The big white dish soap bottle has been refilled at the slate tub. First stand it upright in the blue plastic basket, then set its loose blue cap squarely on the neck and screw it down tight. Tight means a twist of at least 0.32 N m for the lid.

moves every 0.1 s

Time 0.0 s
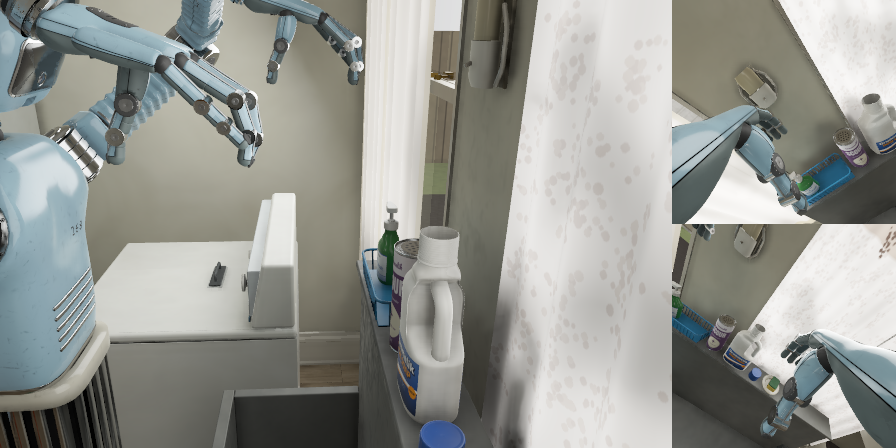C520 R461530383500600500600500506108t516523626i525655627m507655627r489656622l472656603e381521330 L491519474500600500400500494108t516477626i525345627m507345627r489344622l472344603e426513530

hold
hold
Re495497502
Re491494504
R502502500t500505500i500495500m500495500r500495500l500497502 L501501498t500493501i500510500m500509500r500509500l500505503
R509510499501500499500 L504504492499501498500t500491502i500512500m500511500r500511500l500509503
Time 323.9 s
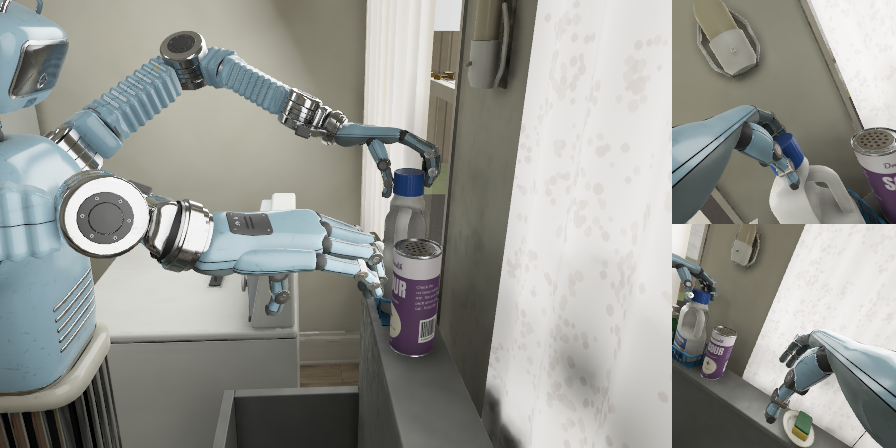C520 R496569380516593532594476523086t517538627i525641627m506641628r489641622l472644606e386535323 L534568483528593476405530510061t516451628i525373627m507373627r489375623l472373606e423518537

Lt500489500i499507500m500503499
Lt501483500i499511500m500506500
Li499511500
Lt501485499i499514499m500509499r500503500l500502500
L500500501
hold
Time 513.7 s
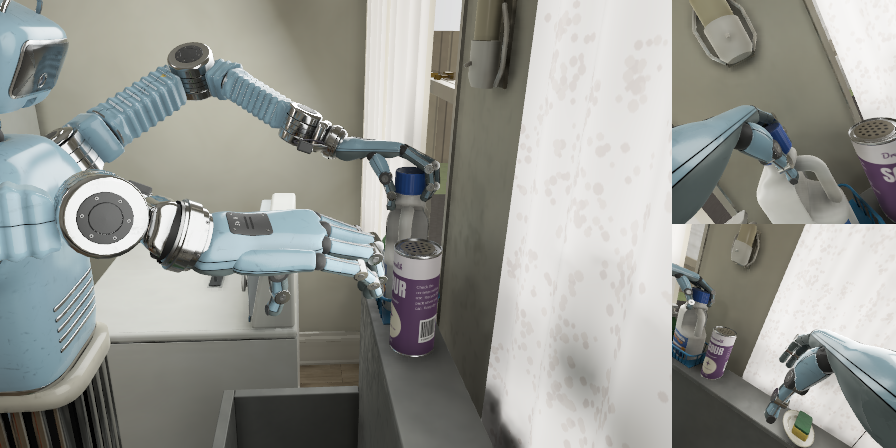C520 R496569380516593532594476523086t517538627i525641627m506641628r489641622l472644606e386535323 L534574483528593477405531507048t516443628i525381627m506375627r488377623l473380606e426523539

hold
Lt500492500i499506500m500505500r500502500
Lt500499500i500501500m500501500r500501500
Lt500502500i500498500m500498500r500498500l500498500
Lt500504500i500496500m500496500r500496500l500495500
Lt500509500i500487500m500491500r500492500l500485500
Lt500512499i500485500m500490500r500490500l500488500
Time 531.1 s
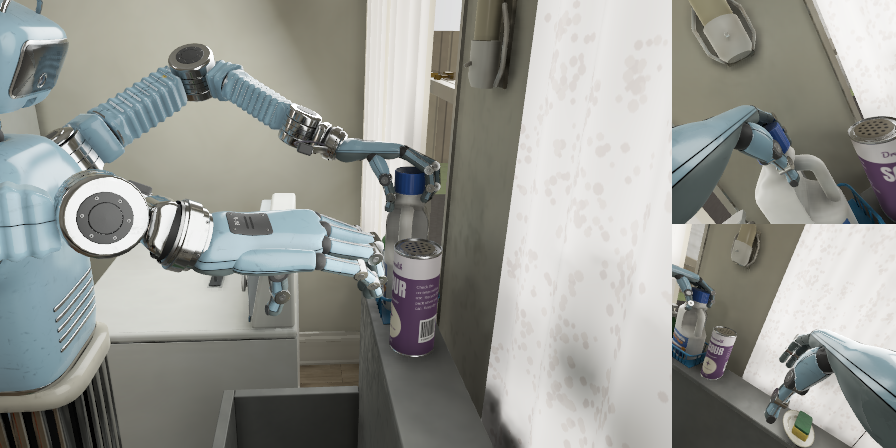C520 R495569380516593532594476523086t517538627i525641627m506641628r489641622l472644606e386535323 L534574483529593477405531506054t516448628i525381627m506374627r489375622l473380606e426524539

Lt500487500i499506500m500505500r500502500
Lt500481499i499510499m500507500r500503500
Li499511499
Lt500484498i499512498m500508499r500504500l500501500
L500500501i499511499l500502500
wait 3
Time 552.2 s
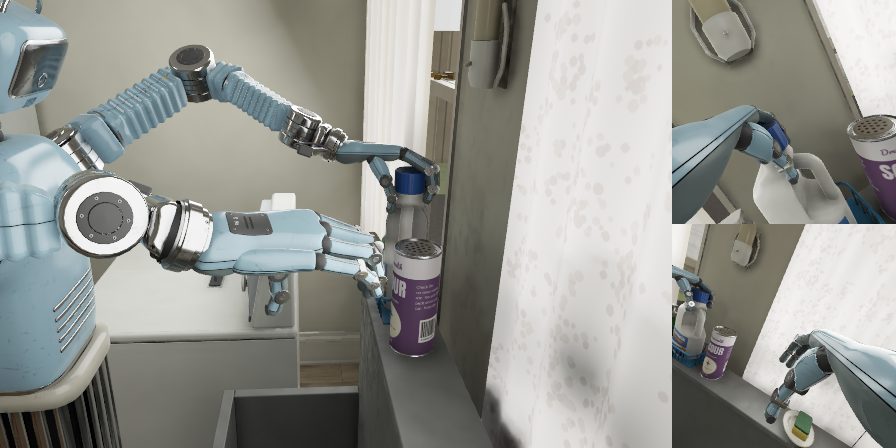C520 R495569380516593532594476523086t517538627i525641627m506641628r489641622l472644606e386535323 L534575483528593477405530506051t516443628i524377627m507375627r488374622l472375606e426524539

Lt500483498i500508500m500511499l500504500
hold
Lt500483499
Lr500505500
hold
Lt500491499i500502500m500506499r500502500
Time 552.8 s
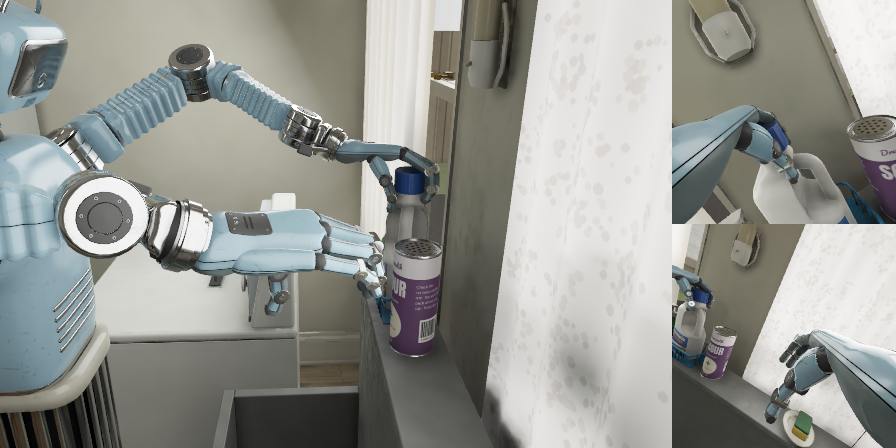C520 R495569380516593532594476523086t517538627i525641627m506641628r489641622l472644606e386535323 L534575483528593477405530506048t516442628i525380626m507376627r488374622l472379606e426524539

Lt500499500i500499500m500501500r501500500
Lt500502500i500498500m500498500r500498500l500498500
Lt500504500i500496500m500496500r500496500l500495500
Lt500509500i500490501m500491500r500491500l501491500
Lt500513500i500487501m500489500r500491500l500487500
Lt500509500i500488501m500496500r500496500
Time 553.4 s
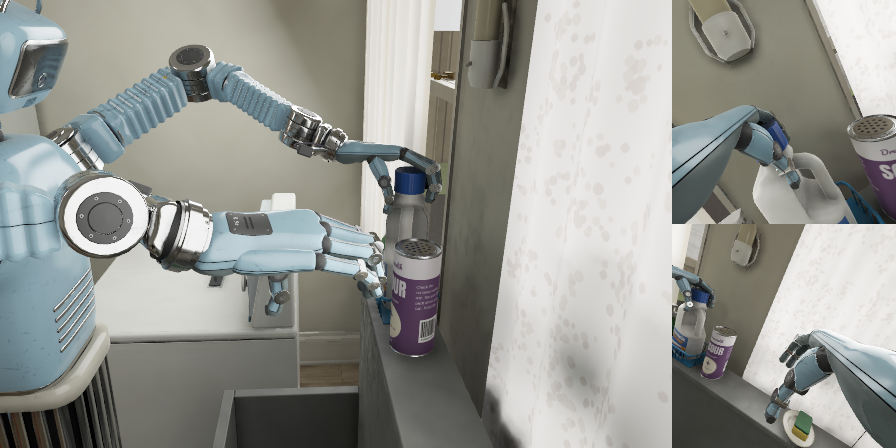C520 R495569380516593532594476523086t517538627i525641627m506641628r489641622l472644606e386535323 L534576483528593477405530506068t516452628i525369627m507366628r489366623l473369606e426524539

Lt500504500i500494500
Li500501500
Lt500499500i500504500r500501500
hold
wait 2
Lt500496500i500505500m500505500r500505500l500505500
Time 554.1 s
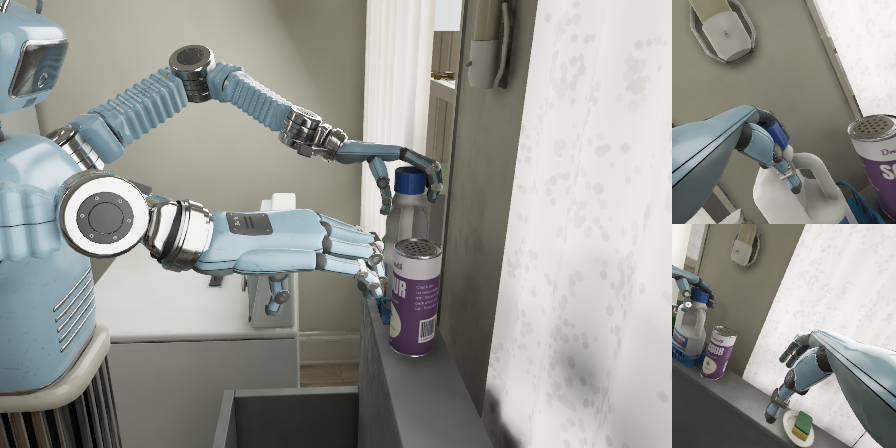C520 R495569380516593532594476523086t517538627i525641627m506641628r489641622l472644606e386535323 L534576483528593477405531506072t516455628i525367627m507366628r488366623l472364606e426524539

L499500500
Lt500496500i500505500m500505500r500505500l500505500
Lt500496500i500501500m500505500r500505500l500505500
Lt500496500i500499500m500505500r500505500l500505500
Lt500496500i500499500m500505500r500505500l500505500
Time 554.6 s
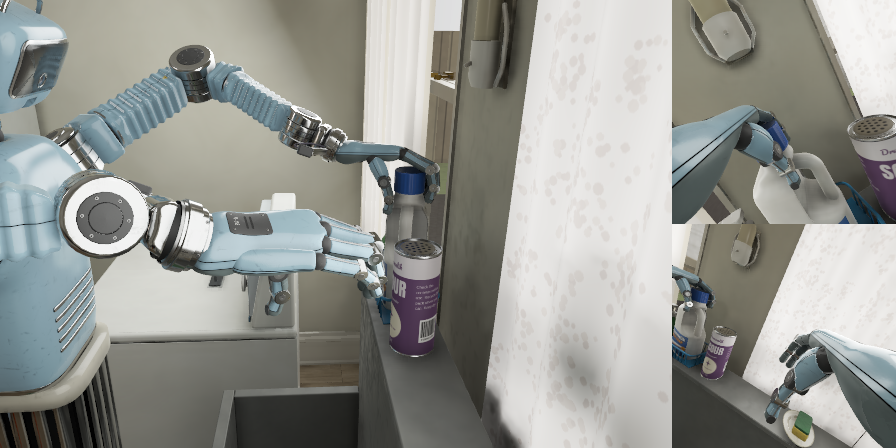C520 R495569380516593532594476523086t517538627i525641627m506641628r489641622l472644606e386535323 L534576483528593477405531506060t517449628i525371627m507374628r489374623l472372606e426524539

Lt500496500m499500500r500499500l500505500
Lt499496499r500499500l500505500
Lt499499500i500502501m500501500r500501500l501500500
Lt500494500i499506500m500505499l500498500
Lt501488500i499511500m500508499r500503500l500498500
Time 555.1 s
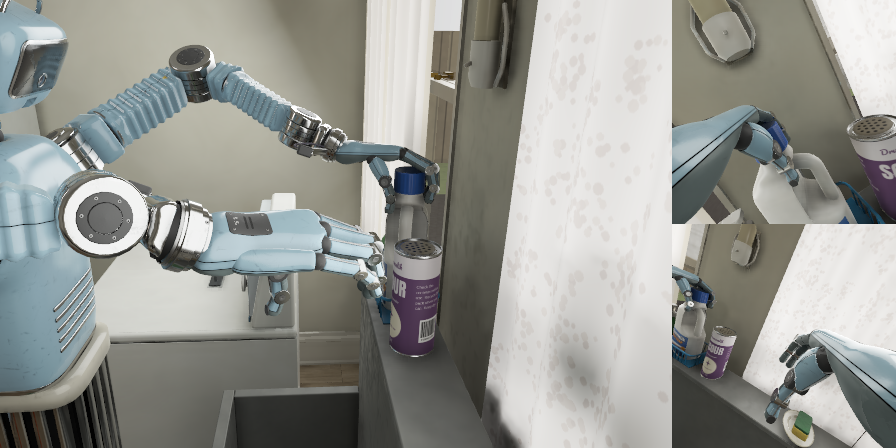C520 R495569380516593532594476523086t517538627i525641627m506641628r489641622l472644606e386535323 L534576483528593477405531506056t516446628i525372628m506375627r489374623l473376606e426524539

Lt501485499i499511500m500508499r500504500
Lt501483499i500510500m500510499l500501500
Lm500511499r500504500l500503500
L500501501t500483499l500504500
hold
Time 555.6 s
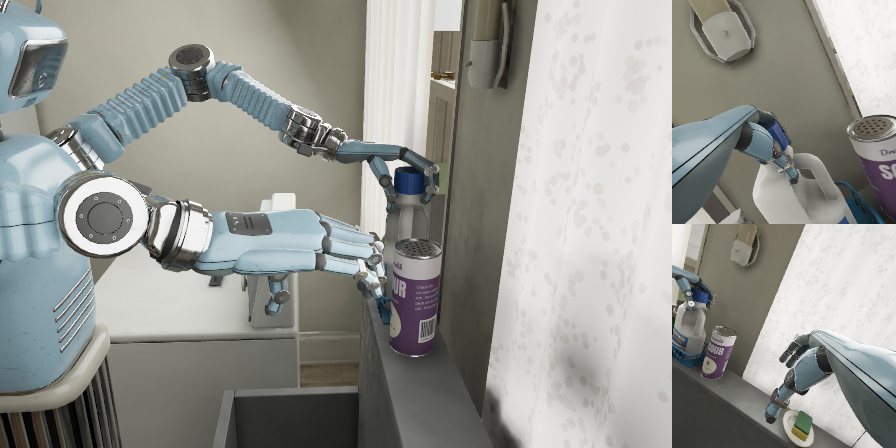C520 R495569380516593532594476523086t517538627i525641627m506641628r489641622l472644606e386535323 L534575483528593477405530506048t517443628i525380626m507376628r488375623l472379606e426524539

Lt500484498r500504500
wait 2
Lt500491499i500503500m500506499r500502500
Lt500499500i500501500m500501500r500501500
Lt500502501i500498500m500498500r500498500l500498500
Lt500504501i500496500m500496500r500496500l500495500
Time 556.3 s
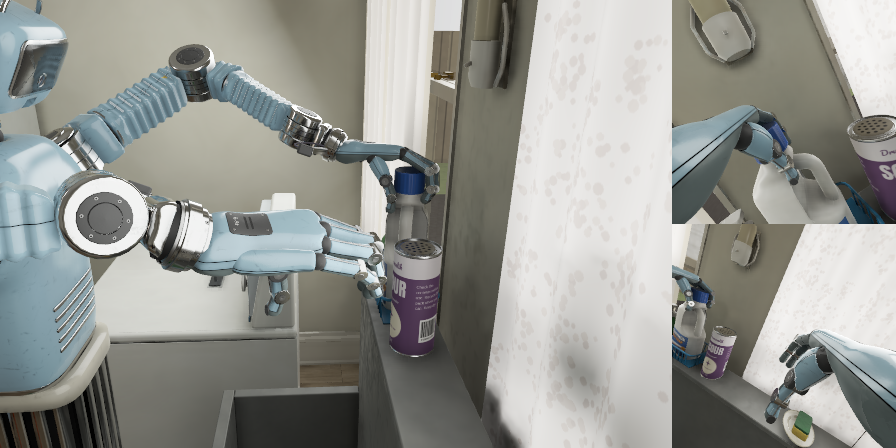C520 R495569380516593532594476523086t517538627i525641627m506641628r489641622l472644606e386535323 L534575483528593477405530506051t517445628i525379626m507375628r488374623l472379606e426524539

Lt500509501i500487501m500491500r500491500l500486500
Lt499512500i500486501m500490500r500492500l501489500
Lt499508499i499488500m500495499r500496500
Lt500503499i499493500l500496500
Li500499500
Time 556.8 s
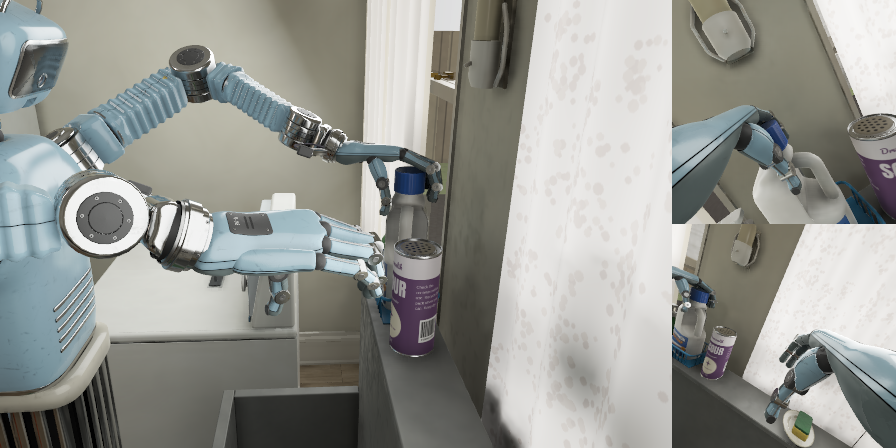C520 R495569380516593532594476523086t517538627i525641627m506641628r489641622l472644606e386535323 L534576484528593477405530506075t516456628i524362627m507366627r488366623l473366607e426525539

Li500504500m500501500
hold
hold
hold
Lt500496500i500506500m500505500r501504500l500504500
hold
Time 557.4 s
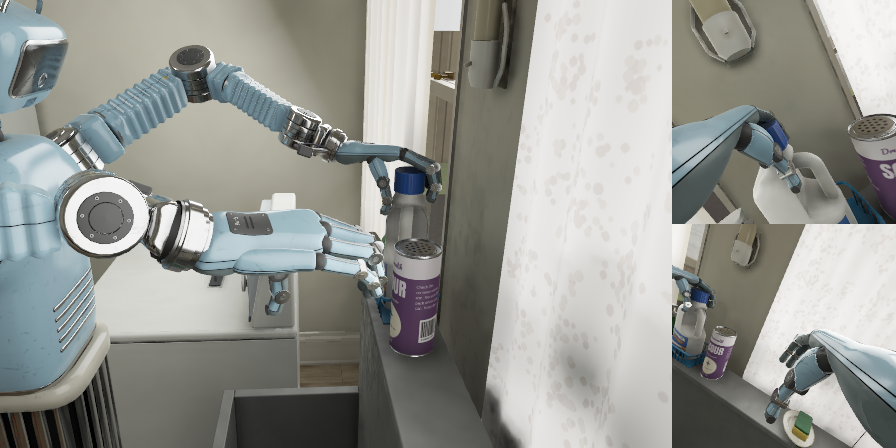C520 R495569380516593532594476523086t517538627i525641627m506641628r489641622l472644606e386535323 L534576484528593477405531506068t516454628i525369627m507369627r489368623l472366607e426525539

Lt500495500i500501500m500505500r500505500l500504500
Lt500495500m500505501r500505500l500504499
Lt500495500m500505501r500505500l500504499
Lt500495500m500505500r500505500l500504500
Lt500495500m500499500r500505500l500505500
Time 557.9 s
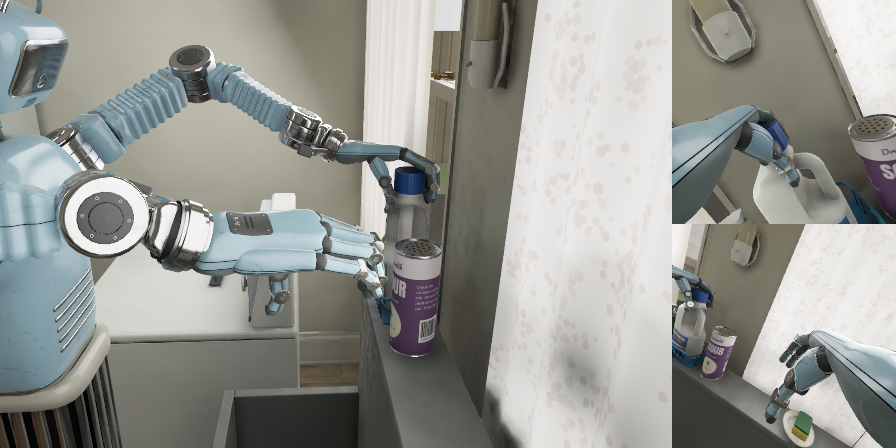C520 R496569380516593532594476523086t517538627i525641627m506641628r489641622l472644606e386535323 L534576484528593477405531506058t517447628i525368627m507375628r489375623l472373606e426525539

Lt500499500i500502501m500501500r500500499l500503500
Lt500493500i500507501m500503500r500501500
Lt500487500i500511501m500507499r500502500
Lt500484499i499511500m500507499r500503500
L500501500t500483499i499509500m500509499r500504500l500501500
Lt500483498m500510499l500502500
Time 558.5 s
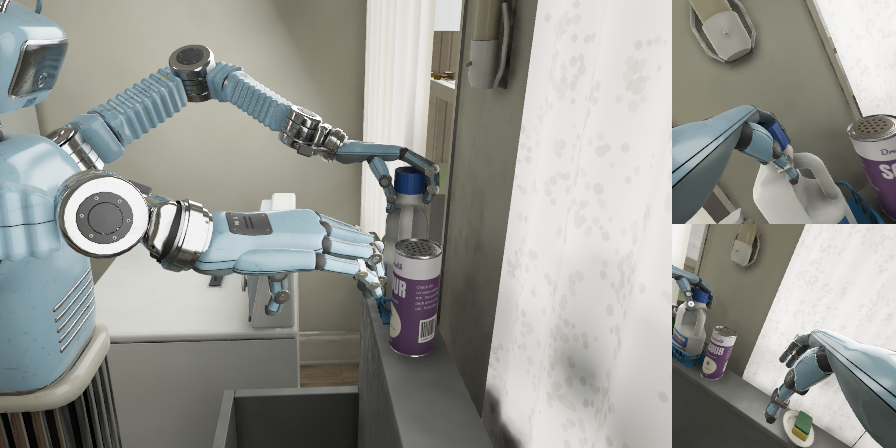C520 R495569380516593532594476523086t517538627i525641627m506641628r489641622l472644606e386535323 L534576483528593477405530506051t516443628i524377627m507375627r489374623l472375606e426524539

Ll500503500
Lr500504500
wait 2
Lt500491500i500503501m500506500r500502500
Lt500499500i500501500m500501500r500501500
Lt500502500i500498500m500498500r500498500l500498500
Lt500504500i500496500m500496500r500496500l500495500
Lt500510500i500491500m500491500r500491500l500486500
Lt500512500i500490501m500490500l500488500
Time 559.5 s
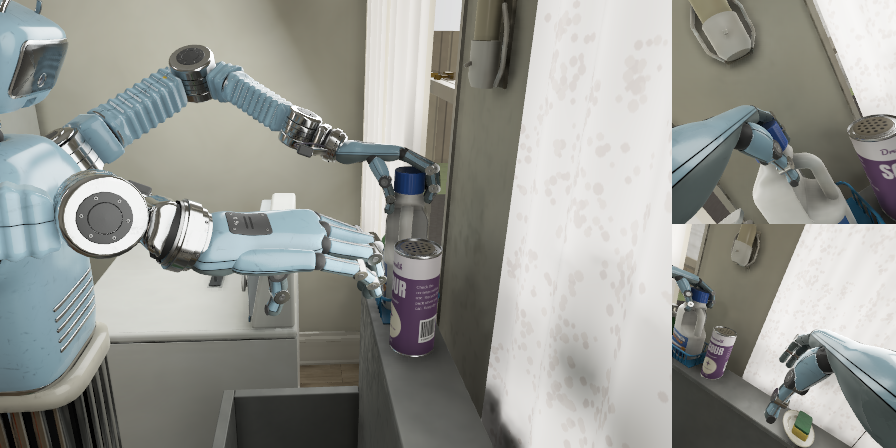C520 R495569380516593532594476523086t517538627i525641627m506641628r489641622l472644606e386535323 L534576483528593477405530506061t517448628i525372627m507371628r488370623l472371606e426524539

Lt500508500i500491501m500496500r500496500l500492500
Lt500503500
hold
Lt500499500i500501500
hold
Li500502500
Li500502500
Lt500496500i500499500m500504500r500505500l500505500
hold
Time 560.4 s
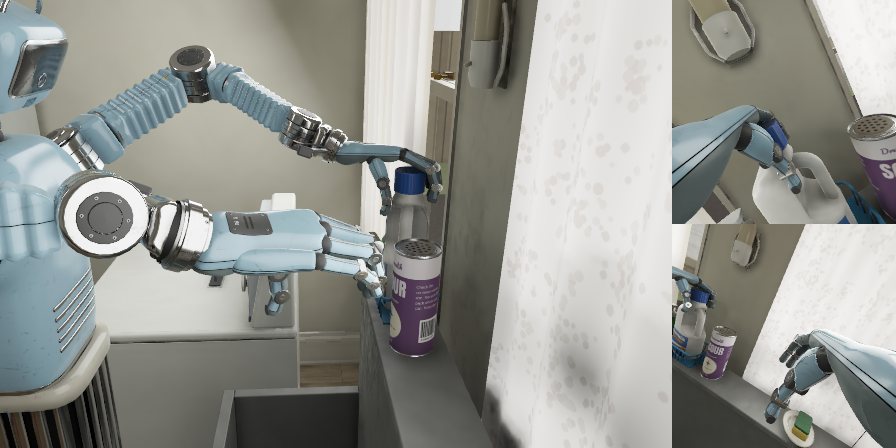C520 R495569380516593532594476523086t517538627i525641627m506641628r489641622l472644606e386535323 L534576483528593477405531506072t517455628i525365627m507367628r488367623l472365606e427525539

Lt499496500i500499500m500505500r500505500l500505500
Lt499495500m500505500r500505500l500505500
Lm500505500r500505500l500505500
Lt500496500m500499500r500505500l500505500
Lt500496500r501500500l500505500
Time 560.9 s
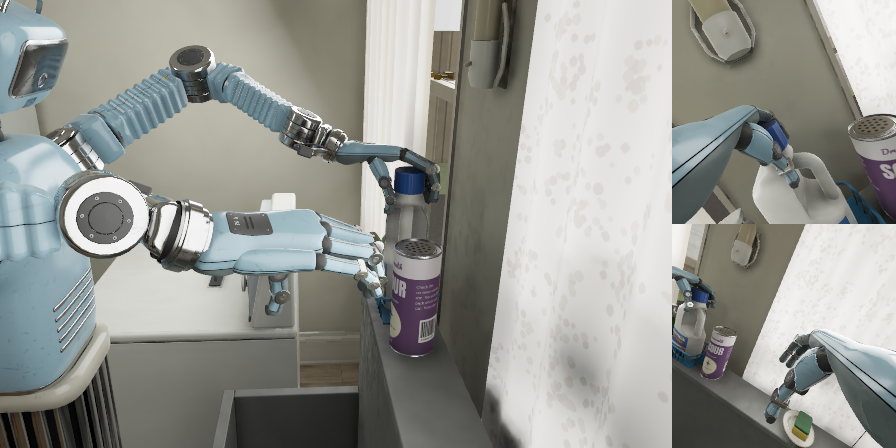C520 R495569380516593532594476523086t517538627i525641627m506641628r489641622l472644606e386535323 L534576483528593477405531506063t516448628i525363627m507373628r488374623l472374606e427525539

Lt500501500m500500499l500501500
Lt500496500i500504500m500504499r500501500l500496500
Lt501489500i500509501m500506499
Lt501483499i499512501m500506500r500503500
Lm500506500r500504500
Lt500483498i499508500m500509499l500503500
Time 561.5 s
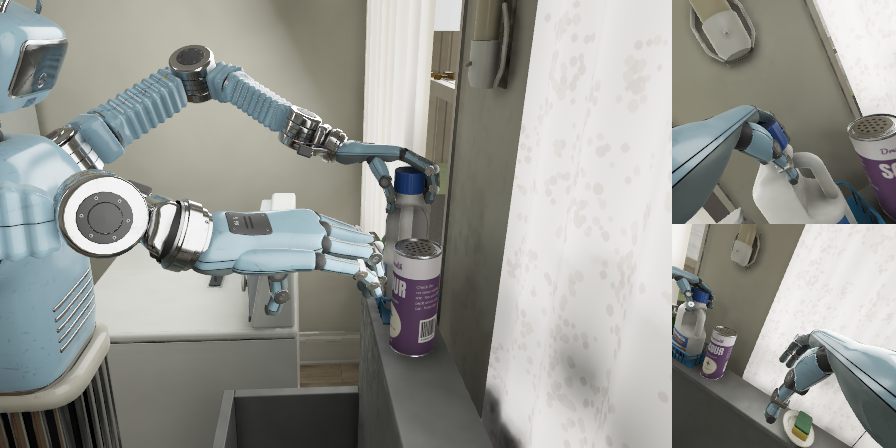C520 R495569380516593532594476523086t517538627i525641627m506641628r489641622l472644606e386535323 L534576483528593477405530506054t516443628i524372628m507375627r489374623l472371606e426524539

L500501500t500483498i500507500m500510499l500504500e500498498
L500501500500499499500m500511499l500504500
Lr500505500
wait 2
Lt500491500i500502501m500506500r500502500
Lt500499500i500501500m500501500r500501500
Lt500502500i500498500m500498500r500498500l500498500
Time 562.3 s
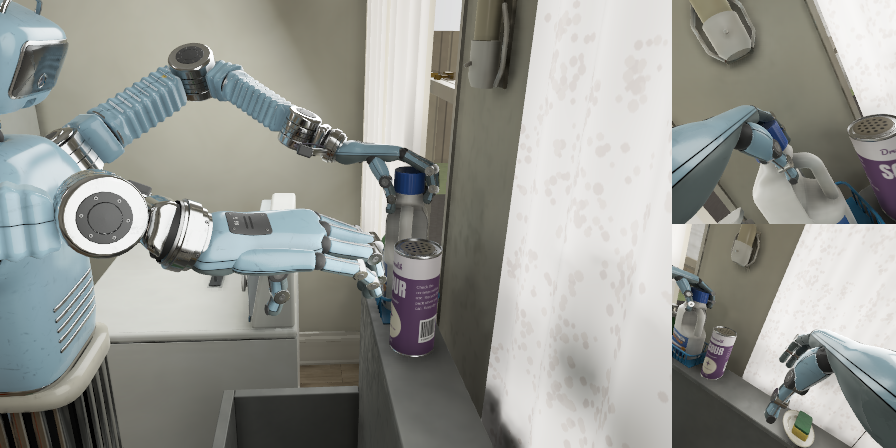C520 R495569380516593532594476523086t517538627i525641627m506641628r489641622l472644606e386535323 L534576483528593477405530506053t516444628i525374627m507375627r488374623l472376606e426524539

Lt500503500i500496500m500496500r500496500l500495500
L500501500500500500500t500511500i500491500m500491500r500491499l500491500
Lt500513500i500490500m500490500r500492500l501493500
L500501500t500510500m500495500r500497500l501494500
Lt500503500i500496501m500501500l500496500
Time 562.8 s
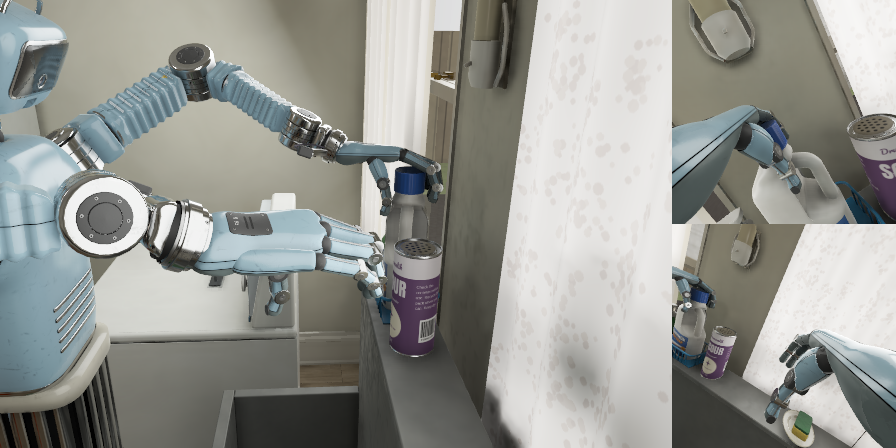C520 R495569380516593532594476523086t517538627i525641627m506641628r489641622l472644606e386535323 L534576483528593477405530506077t516457628i525363627m507364627r488365623l473366606e427524539

Lt500499500i500501501
Li500503501l500499500
hold
Li500503500
hold
Lt500495500i500499500m500505500r500505500l500505500
hold
Lt500495500m500505500r500505500l500505500
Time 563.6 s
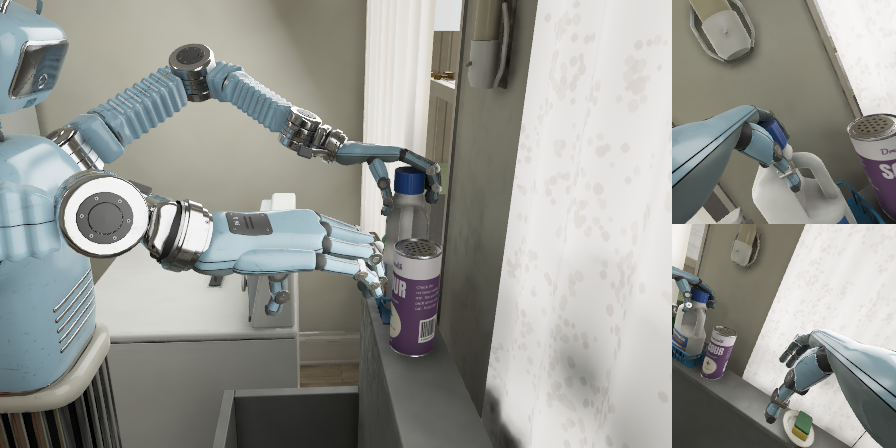C520 R495569380516593532594476523086t517538627i525641627m507641628r489641622l472644606e386535323 L534576483528593477405530506069t516452628i525364628m507371627r488370623l472368606e427524539

Lt500495500m499500500r500505500l500504500
Lt500495500m500499500r500505500l500504500
Lt500495500r500505500l500505500
Lt500495500r500499500l500505500
Lt500498500i500502500m500501500l500497500
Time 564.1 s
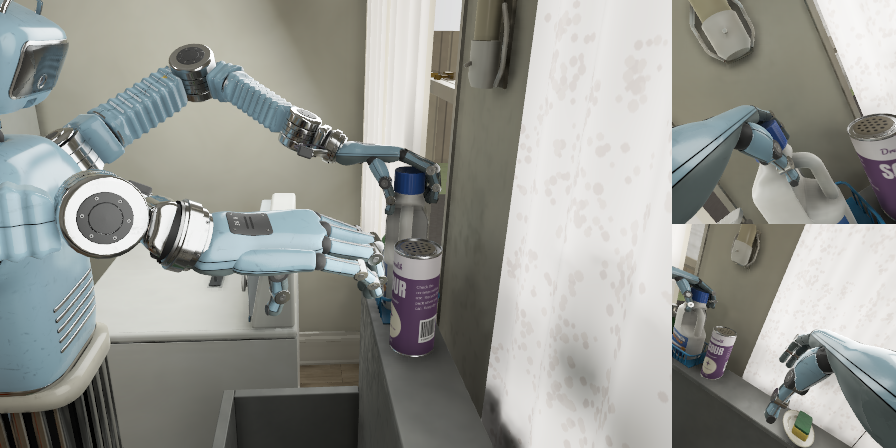C520 R495569380516593532594476523086t517538627i525641627m506641628r489641622l472644606e386535323 L534576483528593477405531506063t517446628i525363628m507371627r488373623l472375606e427524539

Lt500492500i499507501m500504500
Lt500489500i499509501m500505500r500502500
Lt500493500i500505501m500503500
Lt500495500i500502500m500503500l500502500
Lt500498500i500499500m500502500
hold
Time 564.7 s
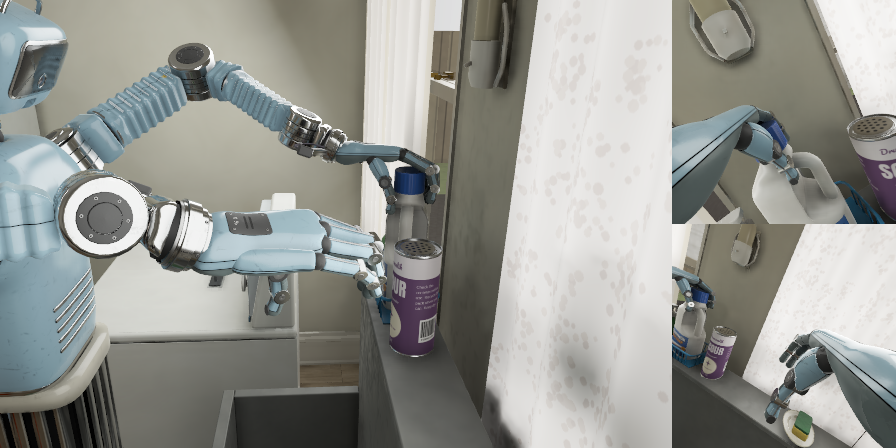C520 R495569380516593532594476523086t517538627i525641627m506641628r489641622l472644606e386535323 L534576483528593477405530506057t517444628i525367628m507373627r488373623l472372606e426524539

hold
Lt500498500m500501500r500501500
L500500501t500499500m500501500r501500500
L500499501t500502500i500499500m500498500r500498500l500498500
L500498501t500504500i500496500m500496500r500495500l500495500
L500492502500498499500t500513500i500491500m500490500r500490500l500489500
L500486503500496499500t499514499i500490500m500491500
L499483502500494500500t499510499i500497500l500494500
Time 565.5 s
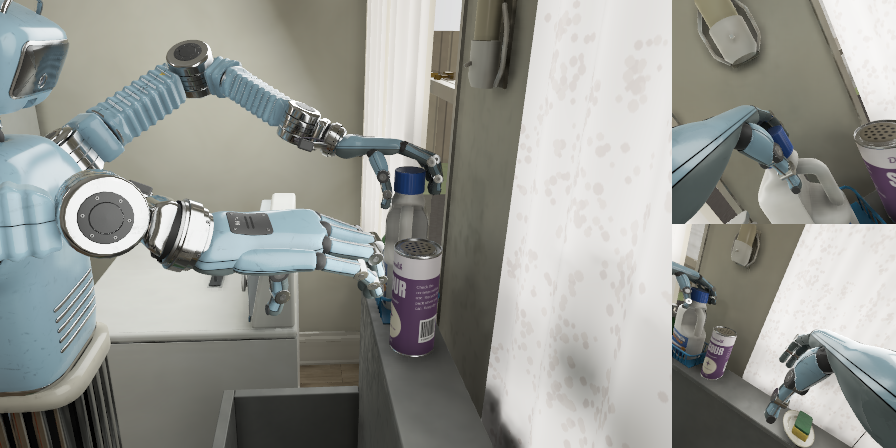C520 R496569380516593532594476523086t517538627i525641627m506641628r489641622l472644606e386535323 L534572485530593478405531501080t516457628i525357628m507364627r489363623l472361606e426522538

L499483502500492500500i500504500
L500487501500489500500i500506500
L500493501500486500500
L500497501501484500500
L499497500501484500500
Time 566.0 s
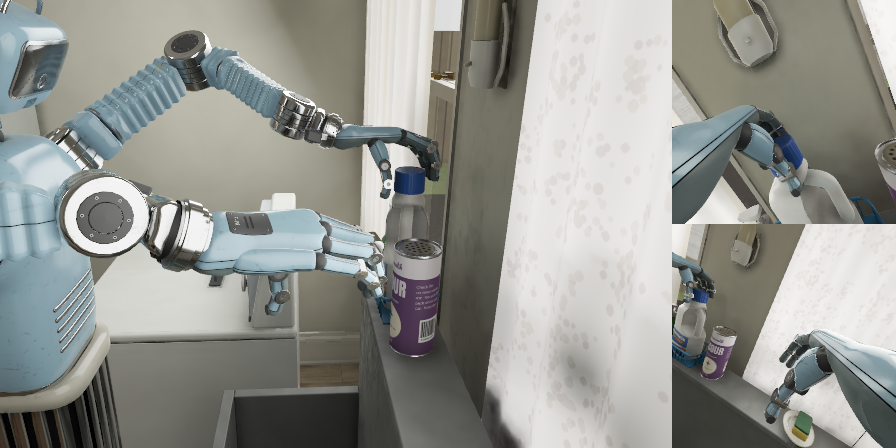C520 R495569380516593532594476523086t517538627i525641627m506641628r489641622l472644606e386535323 L534567486534593487407531478079t516459627i525363628m507363627r489363623l472360607e427517533

L499496499500484500500
L499497499500484499500
L500498500501487499500e509493479
L500498500501490500500
hold
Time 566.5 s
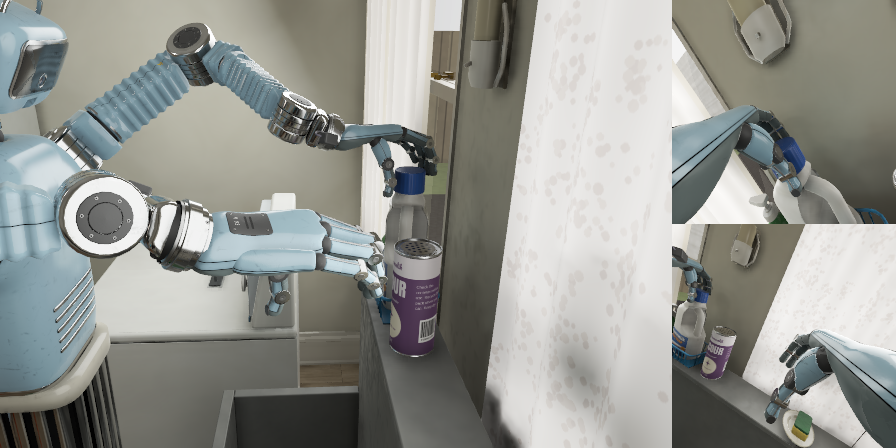C520 R496569380516593532594476523086t517538627i525641627m506641628r489641622l472644606e386535323 L534566486537593496416532456079t516459627i525363628m507363627r489363623l472360607e432514522

hold
L499500501500500500500
hold
L500500500t500495500i500504499m500505500r500505500l501504500
hold
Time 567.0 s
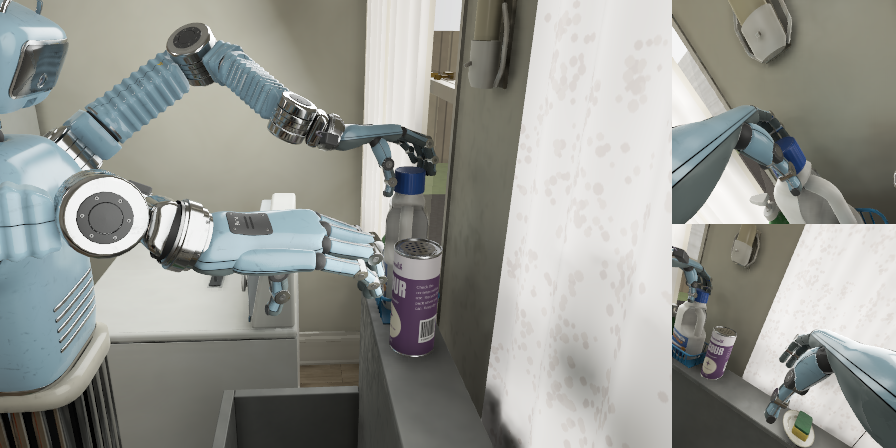C520 R495569380516593532594476523086t517538627i525641627m506641628r489641622l472644606e386535323 L534566486537593496416531456074t516456628i525365627m507365627r489365623l473362607e433514522

Lt500495500i500505500m500505500r500505500l500504499
Lt500495500i500506500m500505500r500505500l500504499
Lt500495500i500506500m500505500r500505500l500504500
Lt500495500i500505500m500505500r500505500l500505500
Lt500499500i500501500m500501500r500506500l500506500
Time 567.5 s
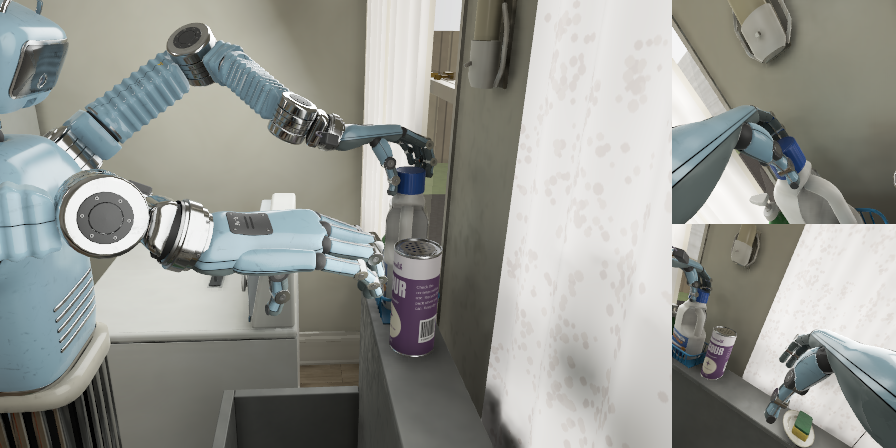C520 R496569380516593532594476523086t517538627i525641627m506641628r489641622l472644606e386535323 L534566486537593496416531456061t516449628i525372627m506371627r489373623l473370606e433514522

L499502500t500495500i500505500m500502500l500505500
L499505500t500488500i499509500m500504500
L500507501t500483500i499513501m500507500
L500508501
L500509501t501486499i499515500m500510500r500502500l500503500
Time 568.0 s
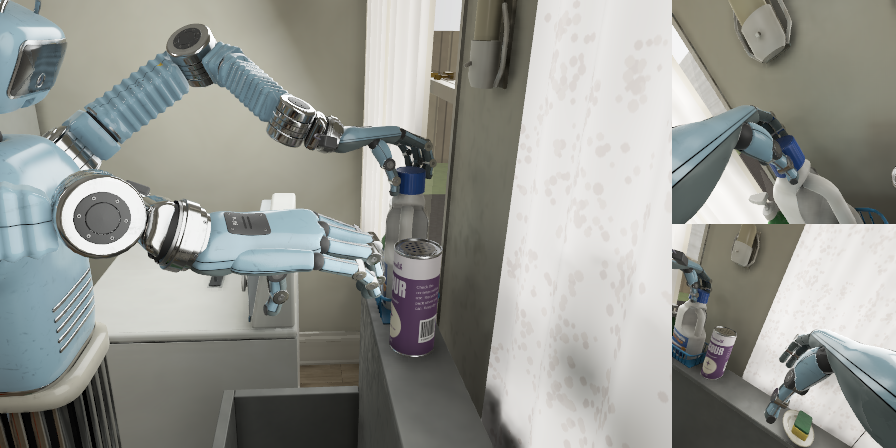C520 R495568380516593532594476523086t517538627i525641627m506641628r489641622l472644606e386535323 L534566486538592496416533456055t516443629i525372627m506371627r489377623l473373606e433514522

L501509501m500510499
L501510501l500502500
L501511501500501502500
L501511502500507502500
L501511503500513502500
L501511503500516502500
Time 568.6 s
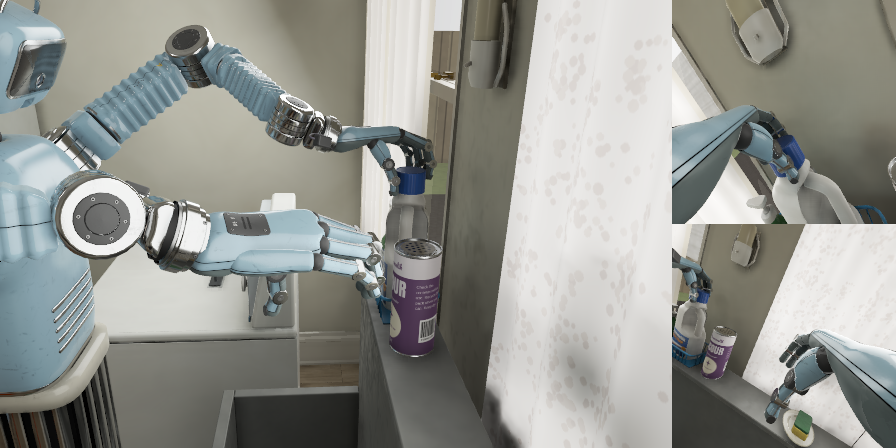C520 R495568380516593532594476523086t517538627i525641627m506641628r489641622l472644606e386535323 L534566486538592492412533464055t517443628i525372627m506371627r489378623l473376606e431515526

L501512503500518502500
L502512503500518502500
L502512502500517502500
L501512502500518502500
L501512503500518502500t497488499
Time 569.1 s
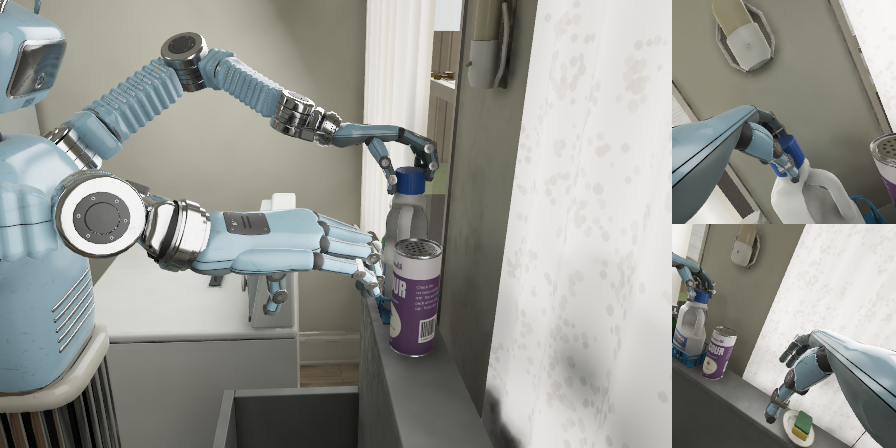C520 R495568380516593532594476523086t517538627i525641627m506641628r489641622l472644606e386535323 L534567486533592481406533494055t519442628i525372627m506371627r489378623l473376606e424519537

L502512502500518502500
L502512502500518502500
L502512502500515501500
L503512501500512501500t498488499i499514500m501508501r500503500
L503512501501512501500
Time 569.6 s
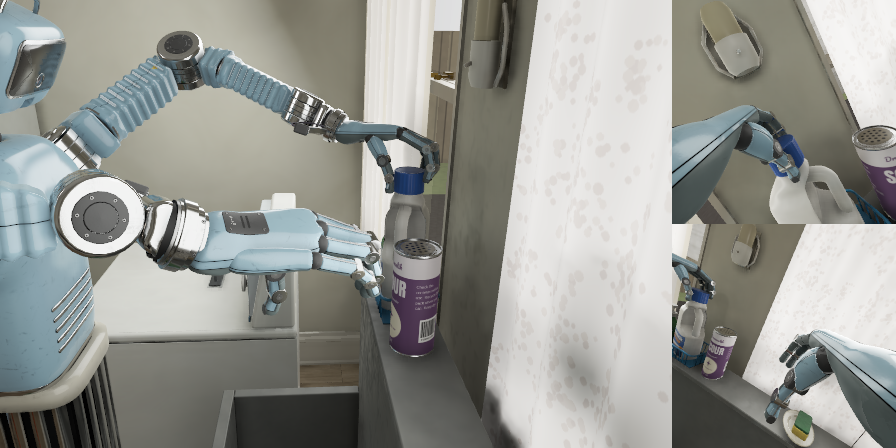C520 R495568380516593532594476523086t517538627i525641627m506641628r489641622l472644606e386535323 L533567487527592472407532519054t519442629i524372627m506371626r489379622l473376606e422517538

L503512501501512501500
L503511501501512501500t497488498m501508500r500501500
L503511501501511501500
L503511501501509501500r500499500
L503511500501507501500
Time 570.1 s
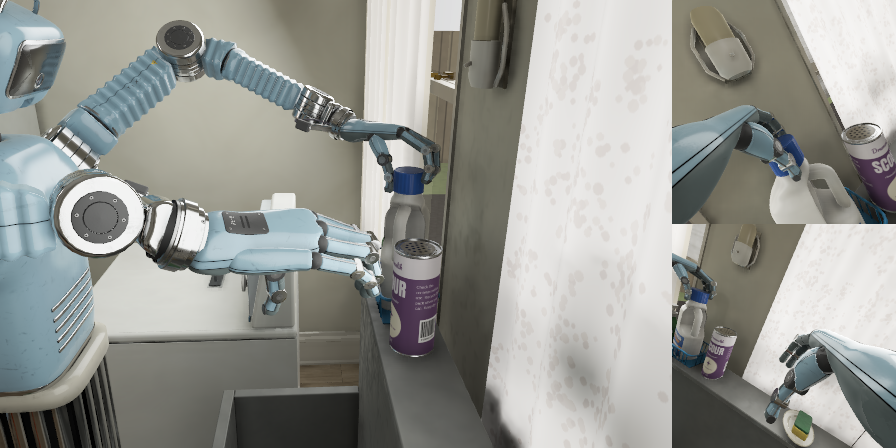C520 R495568380516593532594476523086t517538627i525641627m506641628r489641622l472644606e386535323 L533567487522593469412532534053t521442628i524372627m506371627r488380622l473376606e424513532

L503512500500506501500
L503512500501506501500r500502500
L503511500501506501500
L504512499501506501500
L504512499501506501500r501500500
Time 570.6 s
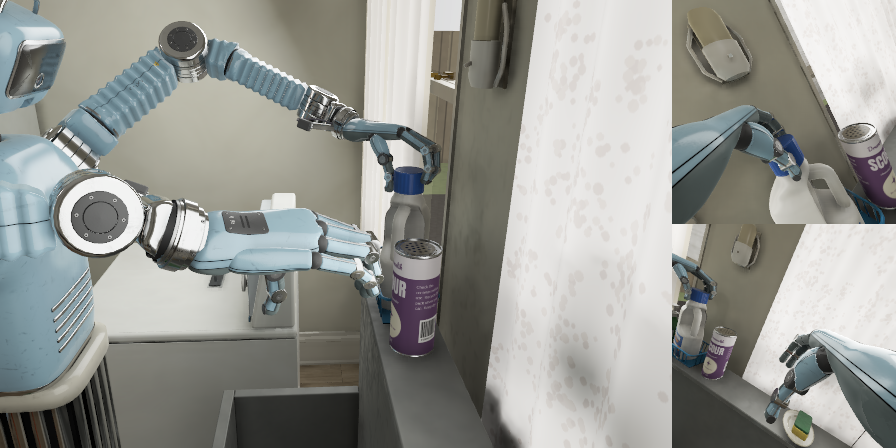C520 R495568380516593532594476523086t517538627i525641627m506641628r489641622l472644606e386535323 L533567487520592467414533540053t522441628i523372627m506371627r488380622l473376606e425514531

L503512499501506501500
L502512499501506501500
L502512499501506501500
L502512499501507501500
L503501500500500500500
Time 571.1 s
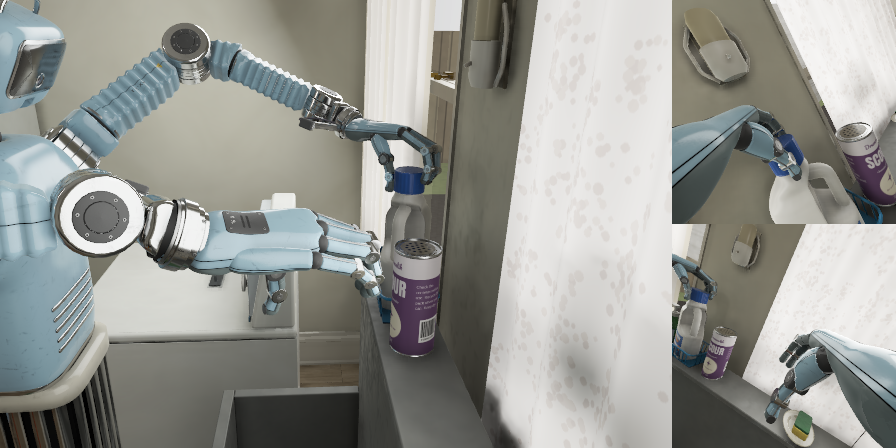C520 R495568380516593532594476523086t517538627i525641627m506641628r489641622l472644606e386535323 L533567488518592466417533544053t523441628i523372627m506371627r489379622l473376606e427514530

hold
hold
L500502499r500503500
hold
Lt498491499i500511500m500507500r500502500
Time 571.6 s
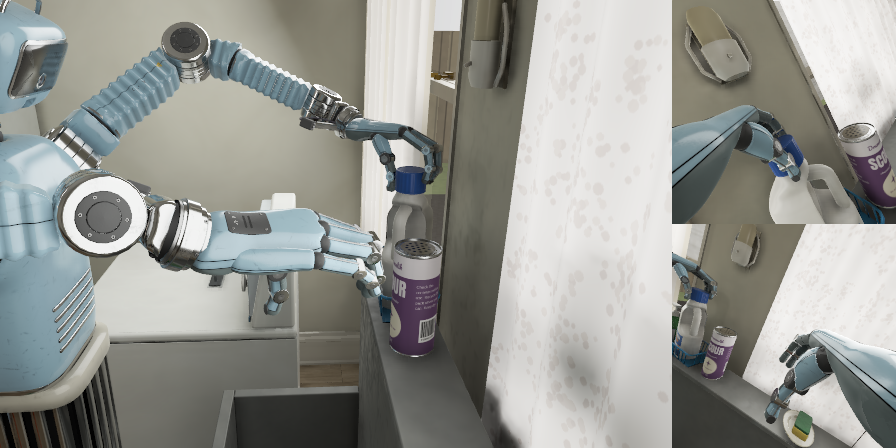C520 R495568380516593532594476523086t517538627i525641627m506641628r489641622l472644606e386535323 L534567488519592467415533542053t520441628i524372627m506371627r489379623l473376606e426514531

Lt499496500i500504500m500503500r500501500
L500501499t500501500i500499500m500499500r500499500l500499500
L500500499t500503500i500497500m500497500r500496500l500497500e501503503
L500499499t500505500i500495500m500495500r500494500l500494500e500503503
L500492500t498518500i500487500m501485500r501485501l500481500e498498499
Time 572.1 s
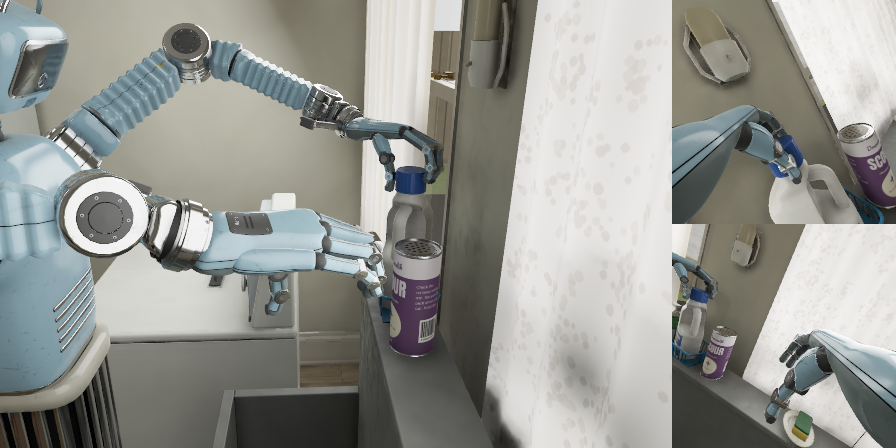C520 R495569380516593532594476523086t517538627i525641627m506641628r489641622l472644606e386535323 L534566488518592467416532543063t521446628i524367627m505367627r489374623l472371606e426514531

L498483499t496521499i501485500m501485500r500483499l500481500e496491495
L494473498t496519498i501492500m501492500r500485499e491484493
L488467495t497508498r500491499l500496500e485480494
L476470490501500501500r500496500l500499500e476480501
R499500500 L465476485e468481508
